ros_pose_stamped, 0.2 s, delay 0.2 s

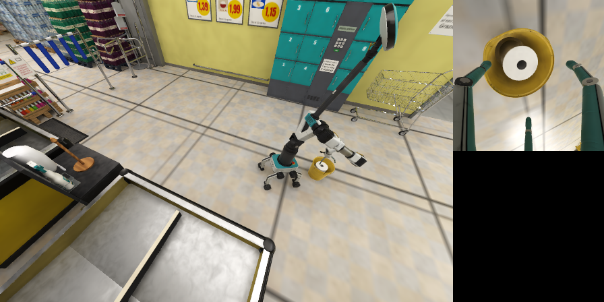R 542 -39 396, 40 15 -91, 85 31 42, 175, tips 0 -96 200, 84 49 200, -83 48 200. Base. Camera -862 -1077 1980, 6 64 -77, 100 -10 0
pose: {position: {x: 0.5419, y: -0.0394, z: 0.3956}, orientation: {x: 0.560, y: 0.800, z: 0.178, w: 0.122}}
gripper: {position: 0.1749}
thumb: {thumb_x: 0.0000, thumb_y: -0.0958, thumb_z: 0.1996}
index: {index_x: 0.0839, index_y: 0.0485, index_z: 0.1997}
middle: {middle_x: -0.0834, middle_y: 0.0482, middle_z: 0.1998}
base: {forward: 0.0000, left: 0.0000, turn_left: 0.000}

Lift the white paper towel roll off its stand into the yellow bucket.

finished: true
